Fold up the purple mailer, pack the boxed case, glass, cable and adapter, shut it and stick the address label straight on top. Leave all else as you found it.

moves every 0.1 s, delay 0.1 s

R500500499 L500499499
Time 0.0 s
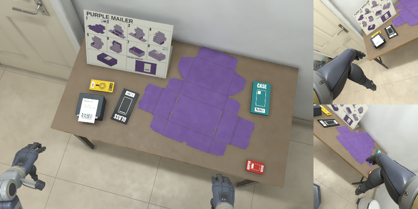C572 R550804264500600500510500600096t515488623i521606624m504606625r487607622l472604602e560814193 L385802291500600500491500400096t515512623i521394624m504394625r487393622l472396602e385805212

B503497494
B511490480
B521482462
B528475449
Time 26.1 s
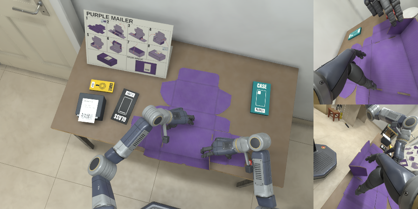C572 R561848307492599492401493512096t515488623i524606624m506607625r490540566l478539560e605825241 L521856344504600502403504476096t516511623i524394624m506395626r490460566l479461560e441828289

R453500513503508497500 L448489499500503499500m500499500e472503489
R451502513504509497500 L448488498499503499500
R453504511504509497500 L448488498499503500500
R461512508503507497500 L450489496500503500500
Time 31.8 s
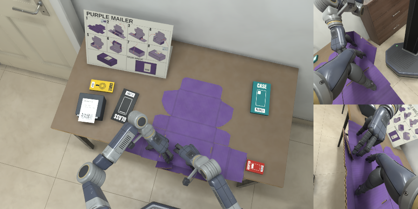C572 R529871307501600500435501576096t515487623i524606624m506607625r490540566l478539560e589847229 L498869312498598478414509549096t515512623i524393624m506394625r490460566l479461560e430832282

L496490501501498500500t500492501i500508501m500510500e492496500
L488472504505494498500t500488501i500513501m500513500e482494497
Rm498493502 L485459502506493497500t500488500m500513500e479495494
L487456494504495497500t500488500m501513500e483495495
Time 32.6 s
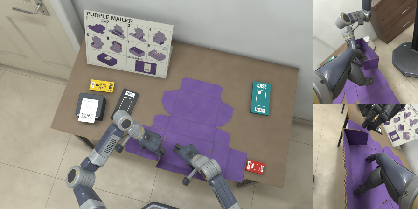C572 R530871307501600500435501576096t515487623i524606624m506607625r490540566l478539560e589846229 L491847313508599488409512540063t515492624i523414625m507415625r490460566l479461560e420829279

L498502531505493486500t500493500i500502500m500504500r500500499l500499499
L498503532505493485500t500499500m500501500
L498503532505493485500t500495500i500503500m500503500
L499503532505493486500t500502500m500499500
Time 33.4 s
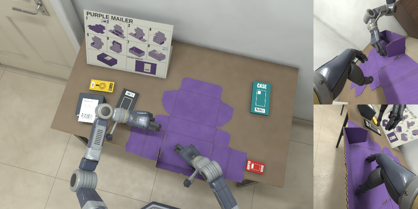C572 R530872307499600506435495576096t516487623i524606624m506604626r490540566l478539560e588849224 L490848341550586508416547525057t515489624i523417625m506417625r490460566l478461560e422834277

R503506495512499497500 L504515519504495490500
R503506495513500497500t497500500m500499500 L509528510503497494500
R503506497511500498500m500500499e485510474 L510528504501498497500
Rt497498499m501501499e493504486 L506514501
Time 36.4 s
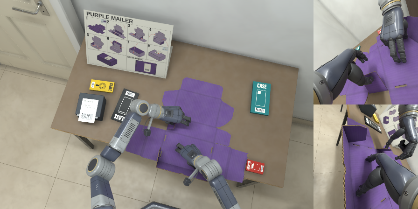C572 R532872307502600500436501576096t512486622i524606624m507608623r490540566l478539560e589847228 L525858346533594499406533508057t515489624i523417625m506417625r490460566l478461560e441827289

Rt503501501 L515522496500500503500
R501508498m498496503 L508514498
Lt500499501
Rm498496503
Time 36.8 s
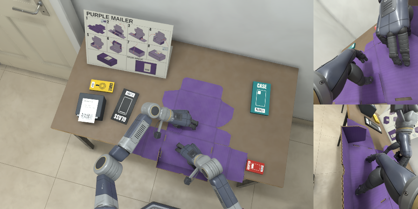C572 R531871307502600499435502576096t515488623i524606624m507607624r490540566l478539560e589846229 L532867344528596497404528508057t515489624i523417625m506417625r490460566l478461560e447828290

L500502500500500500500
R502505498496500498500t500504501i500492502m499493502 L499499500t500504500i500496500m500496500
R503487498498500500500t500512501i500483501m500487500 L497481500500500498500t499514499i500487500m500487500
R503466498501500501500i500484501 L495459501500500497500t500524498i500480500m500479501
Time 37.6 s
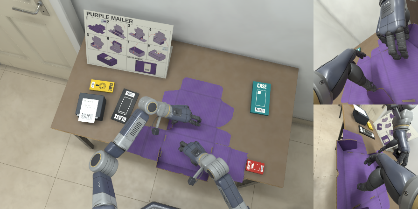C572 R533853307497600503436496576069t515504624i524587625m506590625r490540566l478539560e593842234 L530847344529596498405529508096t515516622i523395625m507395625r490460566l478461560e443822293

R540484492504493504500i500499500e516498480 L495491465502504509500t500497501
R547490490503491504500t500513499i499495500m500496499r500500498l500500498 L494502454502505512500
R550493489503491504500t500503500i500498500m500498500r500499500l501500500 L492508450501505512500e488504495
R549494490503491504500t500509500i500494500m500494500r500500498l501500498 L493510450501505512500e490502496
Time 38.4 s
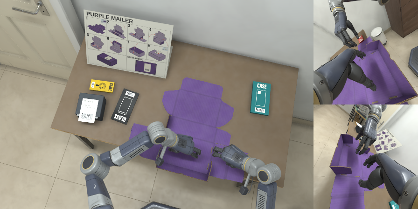C572 R570842303482597515421476556054t515513624i524582625m506582625r490540565l479539559e603840219 L527847308502600500402502520096t515513623i523394624m507394625r490460566l478461560e434824289

R518507519512493506500 L502544489e498523483
R515508523514493507500 L499546492e496522481
R514508525514493507500 L496534486500499500500
R514509525514493507500 L494518480500498500500
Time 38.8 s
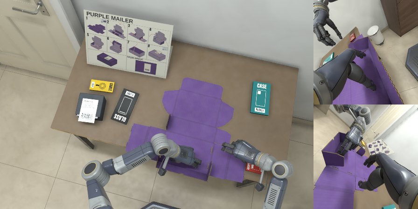C572 R578845312469591529418459541057t515511624i523583625m506583625r490540566l479539560e603840221 L529866301501600500402501521096t515513623i523394624m507394625r490460566l478461560e434834282

R512511523514493507500 L496506491500492499500
R510514520512494506500 L500500506500486500500
R502525516509496503500 L502498513500483500500
R495534511505498502500 L501498513500483500500
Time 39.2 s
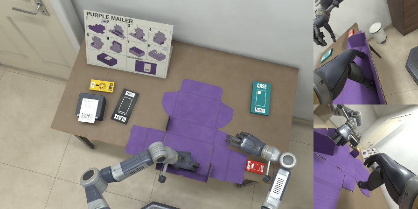C572 R583849322457580541420445524057t515511624i523583625m506583625r490540566l479539560e602837229 L527871298502600500401502512096t515513623i523394624m507394625r490460566l478461560e431839276

R494523505 L500499511500484501500
R497507500501500500500 L499500510500484503500
L499501508500484504500e503499503
L499503507500484504500e504499503
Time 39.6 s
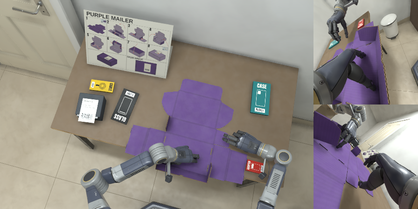C572 R582859326453576545422441518057t515511624i523583625m506583625r490540566l479539560e599838232 L528871304500600499401499483096t515513623i523394624m507394625r490460566l478461560e432840275

L499506505500488503500
L498510504500493501500
L496510502504497497500m497501501
L495508501508499493500m496500502
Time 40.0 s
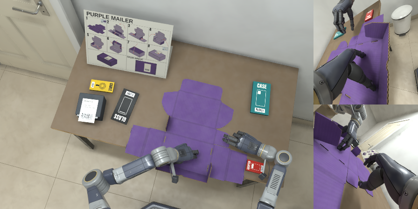C572 R582859326453576545422441518057t515511624i523583625m506583625r490540566l479539560e599838232 L528871306498600499406498466096t515513623i523394624m510394624r490460566l478461560e433840275

L496506499510500493500m496502502
L496505497511500495500t500498501
L496506497512500496500m498502501
L497506498512500496500t500497501
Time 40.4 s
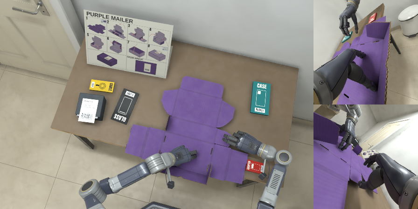C572 R582859326453576545422441518057t515511624i523583625m506583625r490540566l479539560e599838232 L528871306509599514407513466096t515514622i523394624m506392625r490460566l478461560e429847264

L498506499508500497500
hold
L498506502t501496501
Lm500503501
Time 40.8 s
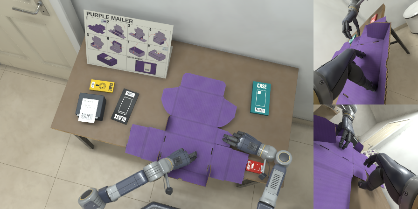C572 R582859326453576545422441518057t515511624i523583625m506583625r490540566l479539560e599838232 L527871305512596526407520468096t514514622i523394624m505392626r490460566l478461560e428850257

hold
Lt501495502m500504500
hold
Lt501494502
R498503501
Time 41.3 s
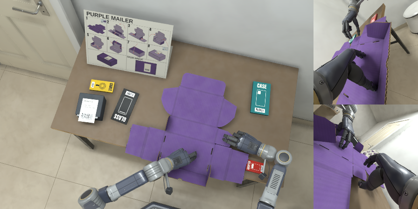C572 R582859326453576545421441518057t515511624i523583625m506583625r490540566l479539560e599838232 L527871306512596526407520468096t515514622i523394624m506393625r490460566l478461560e428850257

R495513505 Lm500504501
R490516508
R481506507 Lt501494502
R478492503499501498500e497506495
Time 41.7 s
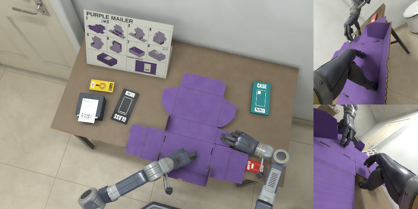C572 R580863328453576545422441518057t515511624i523583625m506583625r490540566l479539560e597838234 L527871306512596526408520468096t515513623i523394624m506393625r490460566l478461560e428850257

R482477498498502495500e502504490
R485470497495502493500e505499494 L499507501499501500500m500504501
R480474502491502493500t500502501e506493504 L499507502495500502500t501493502
R476484509487502494500 L500507503491500505500
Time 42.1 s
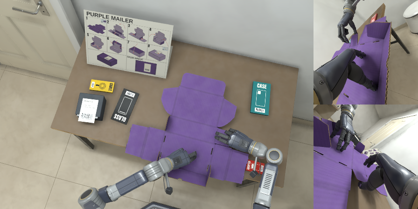C572 R572856328459581543418447522059t515509624i523583625m506583625r490540566l479539560e597840231 L527871306511596525407519468096t515513623i523394624m506394625r490460566l478461560e428850258

R473495515485502495500t500502501 L500508504488500507500m501504501
R471503517485501495500 L500508504487500508500
R471511517487501496500t501503500 L500507503488500507500
R471516516489501497500t501503500 L500507501491500506500t500493502m500505501
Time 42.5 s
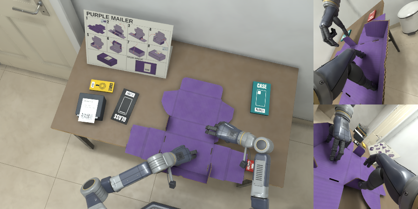C572 R561853333468591525415461534059t515509625i523583625m506583625r490540566l479539560e598833240 L527872307502600509407505465096t516513623i523394624m507393625r490460566l478461560e432845269

R471521513492500497500t501503500 L499507500493500505500e505491513
R474523510495500497500 L498508499495501504500t499500500
R481524506497501497500 L498509499497501504500t499505499
R487520503499500497500t500502499 Lt499506498
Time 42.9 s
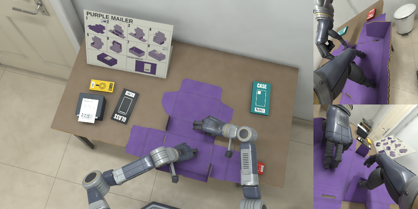C572 R549862338473595512413470539057t516511625i523583625m506583625r490540566l479539560e592830249 L528871307499600500406499465096t516506625i523394624m507394624r490460566l478461560e434841274

R494510501 Lm499503502
R499503500t499500499
hold
Rt499500500 Lm499503503
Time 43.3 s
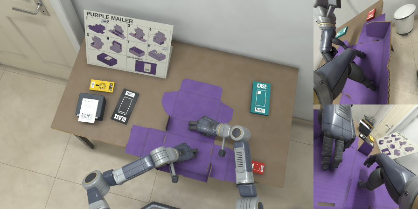C572 R545867339476596511412473540056t515512624i523583625m506583625r490540566l479539560e589831251 L528871307499600501406499465096t515512623i523394624m507394624r490460566l478461560e434841274

hold
Rt499500501 Lm499502503
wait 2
R503491499501500502500
R508476497501501503500t499500500e511496496
R508465497501501503500e513492497 Lm499501501
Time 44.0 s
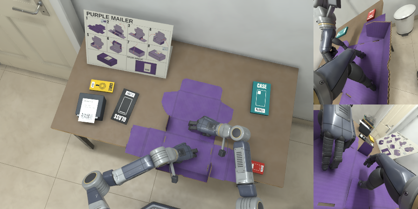C572 R546865339475596511412473540057t515511625i523583625m506583625r490540566l479539560e590831250 L528871307499600501406499465096t515512623i523394624m507395626r490460566l478461560e433841274

R503462496t500499500e510490501
R500461497
R500462497500501500500
R501466497498504500500 Lm499500501
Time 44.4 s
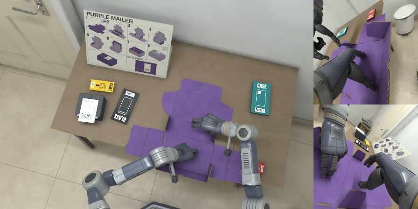C572 R547849338473595512413470540057t514511625i523583625m506583625r490540566l479539560e595826250 L528871307499600501406499465096t515512623i523394624m507395625r490460566l478461560e433841274

R503472496496507500500 Lm498500502
R504478497496508501500
R504482498496509501500
R504484497495510500500
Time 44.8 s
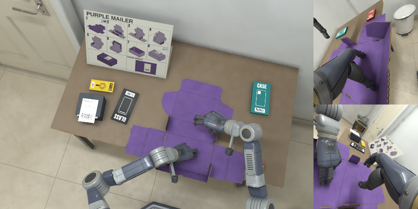C572 R548836336474596511418472549057t515511625i523583625m506583625r490540566l479539560e598823251 L528871307499600501406499465096t515512623i523394624m506394625r490460566l478461560e433841274

R505485497495511500500e509492497 Lm499500501
R506485497495512501500
R506485497494512501500 Lm499499501
R506486498494512500500
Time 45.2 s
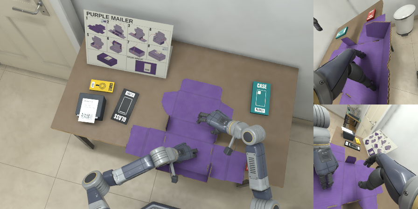C572 R551829335475596508428476565057t515511625i523583625m506583625r490540566l479539560e601820249 L528871307499600501406499465096t515512623i523394624m506394625r490460566l478461560e433841274

R506485498494512500500
R505486499495512500500
R505487500495511500500
R505487501495511501500
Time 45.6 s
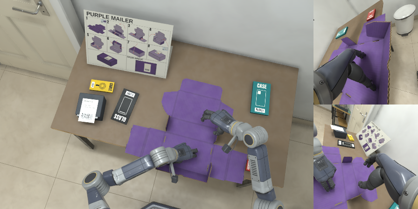C572 R553823334476597504441482579057t515511625i523583625m506583625r490540566l479539560e604817249 L528871307499600501406499465096t515512623i523394624m506394625r490460566l478461560e433841274

R505487502496511501500
R505488503496510501500 L497509498500500501500m498498501
R505489504496510501500 L496509498505501495500
R505487508496512501500 L496507498508501494500
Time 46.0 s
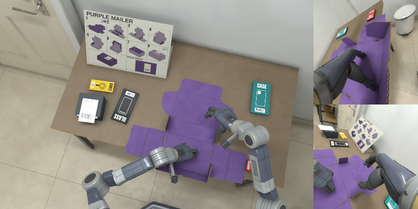C572 R555817335475597501456487589057t515511625i523583625m506583625r490540566l479539560e605812251 L528871307501600502406501465096t515512623i523394624m506394626r490460566l478461560e433842272

R505485513495514501500e500481509 L497505497510501496500m499499500
R505485519495515501500 L497506497512501496500
R505486523497515502500 L497506497513501496500t500498501m501501500
R504488527498515502500 L497506497514501496500m501501500
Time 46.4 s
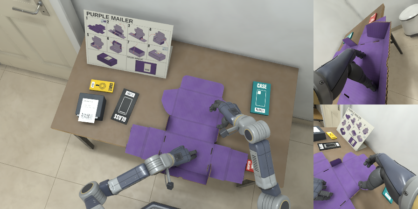C572 R558811341473596500475493597057t515511625i523583625m506583625r490540566l479539560e604805255 L527871306510598517407515467096t515514622i523394624m505392626r490460566l478461560e429848262

R504490530498514502500 L498507497515500495500t500498501
R504491531499513502500 L498507497515500495500m502502500
R504491532499513502500 L498507498514501496500m502503500
R504491532499513502500 L498508499514501496500t500497501
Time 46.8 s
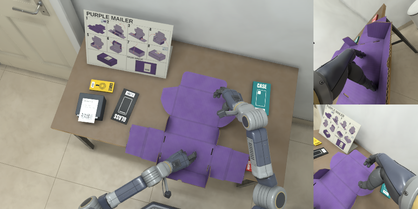C572 R560806354470595503497496600057t515511625i523583625m506583625r490540566l479539560e598797262 L527871305516591538408528471096t515513623i523394624m505391625r490460566l478461560e428854247

R504491532499513502500 L498508499514501496500m501503500
R505491532499514501500 L498508499514501497500m501503500
R504491532499514501500 L498508500514501497500
R502494522500509501500 L498508501510501497500t500496501m501503501
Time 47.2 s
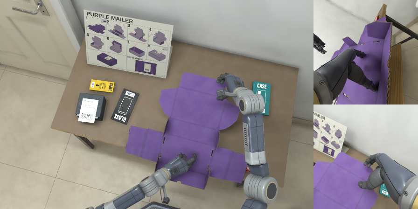C572 R562802368467594506517499598057t515511625i523583625m506583625r490540566l479539560e587787269 L527871304520580557410538478096t515514622i523394624m506393625r490460566l478461560e425855237

R501498508500504500500 L498507502t500495501m500503501
Lt500494501
L499507503m500504501
Lt501493502
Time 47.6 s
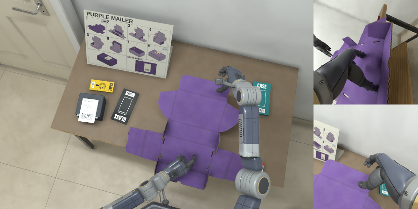C572 R562800374467594508526500597057t515511625i523583625m506583625r490540566l479539560e581781272 L527871304522574563411542482096t515515622i523394624m507393625r490460566l478461560e423854234

L499507503501501500500
Lt501493502
hold
Lm500505501
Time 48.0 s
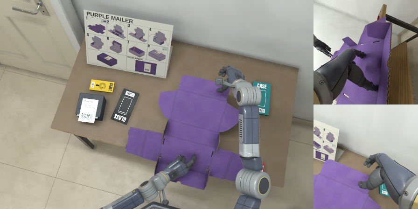C572 R562800374467594509526500597057t515511625i523583625m506583625r490540566l479539560e581781272 L527871304522574564411542482096t515514622i523394624m506393625r490460566l478461560e423854234

Lt501492503
hold
R500500500 Lt501491503
R500503500t500504500i500496500m500496500
R500518500i500495500m500495500e506511498
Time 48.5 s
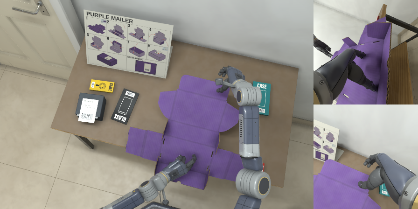C572 R562800374467594509526500597057t515511625i523583625m506583625r490540566l479539560e581781272 L527871304522574564411542482096t515514623i523394624m506394625r490460566l478461560e423854234

R500533500t500504500i500495500e510521495
R500531497t500504500i500495500m500495500 L499506505497500501500t502491503
R499519494t500504500i500495500m500496500 L499506506494500502500
R498505491t500504500i500495500m500496500 L500506507490500503500m500504501
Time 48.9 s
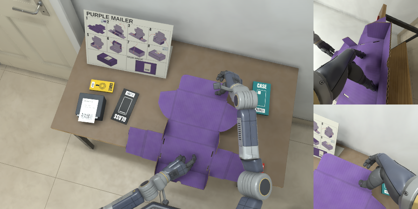C572 R562811374467594509526500597048t515515625i523577625m506578625r490540566l479539560e584789270 L527871304521575562411541481096t515513623i523394624m507394625r490460566l478461560e423854235

R496494488t500504500i500501500m500496500 L500506508485500504500
R495489483t500504500i500502500m500496501 L501506508483500506500
R494487478t500505500m500496501 L501507507483500507500
R493488473t500505500m500495500 L501508506483500507500e510494532
